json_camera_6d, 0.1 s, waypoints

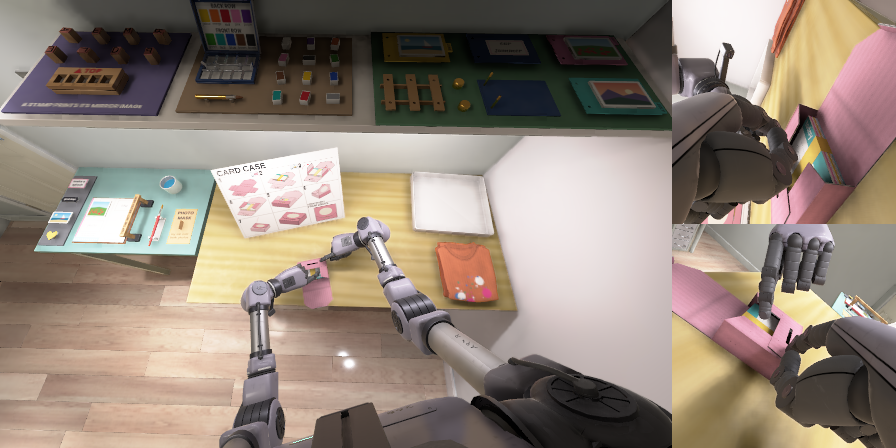R 3 131 928, -25 41 88, -95 8 -31, 0, tips 33 78 94, 27 115 119, 5 40 64, -11 38 58, -27 36 55. L -128 193 884, 15 -18 97, -96 22 19, 0, tips 33 -78 94, 26 -105 123, 5 -40 64, -11 -38 58, -27 -36 55. Base. Camera 927, 0 -37 -93
{"right": {"position": [0.003, 0.131, 0.928], "rotation": [0.199, 0.909, -0.367, -0.948, 0.084, -0.306], "gripper": 0.000, "thumb": [0.033, 0.078, 0.094], "index": [0.027, 0.115, 0.119], "middle": [0.005, 0.040, 0.064], "ring": [-0.011, 0.038, 0.058], "little": [-0.027, 0.036, 0.055]}, "left": {"position": [-0.128, 0.193, 0.884], "rotation": [0.251, 0.958, 0.141, -0.956, 0.223, 0.190], "gripper": 0.000, "thumb": [0.033, -0.078, 0.094], "index": [0.026, -0.105, 0.123], "middle": [0.005, -0.040, 0.064], "ring": [-0.011, -0.038, 0.058], "little": [-0.027, -0.036, 0.055]}, "base": [0.000, 0.000, 0.000]}

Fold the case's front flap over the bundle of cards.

{"right": {"position": [0.005, 0.132, 0.932], "rotation": [0.188, 0.911, -0.366, -0.953, 0.079, -0.291], "gripper": 0.000, "thumb": [0.033, 0.078, 0.094], "index": [0.026, 0.107, 0.122], "middle": [0.005, 0.040, 0.064], "ring": [-0.011, 0.038, 0.058], "little": [-0.026, 0.036, 0.055]}, "left": {"position": [-0.144, 0.210, 0.883], "rotation": [0.394, 0.917, -0.069, -0.910, 0.399, 0.108], "gripper": 0.000, "thumb": [0.033, -0.078, 0.094], "index": [0.026, -0.109, 0.122], "middle": [0.005, -0.040, 0.064], "ring": [-0.011, -0.038, 0.058], "little": [-0.027, -0.036, 0.055]}, "base": [0.000, 0.000, 0.000]}
